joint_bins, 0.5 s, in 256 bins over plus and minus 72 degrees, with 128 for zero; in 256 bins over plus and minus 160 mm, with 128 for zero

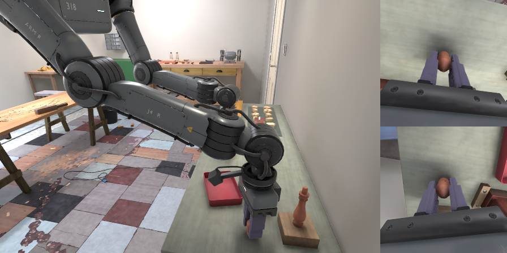R joints 36 2 0 41 -6 -77 -15, 608 -264 716, 0 0 -100, -34 94 0, 25. L joints 18 -6 -17 66 4 -86 13, 515 95 718, 0 0 -100, 1 100 0, 25. Torso joints 771. Base. Camera 570 -662 1123, -23 90 -38, 97 24 -3

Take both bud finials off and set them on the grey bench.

129 128 128 125 128 130 128 108 129 127 129 125 128 129 128 107 128 128 128 128
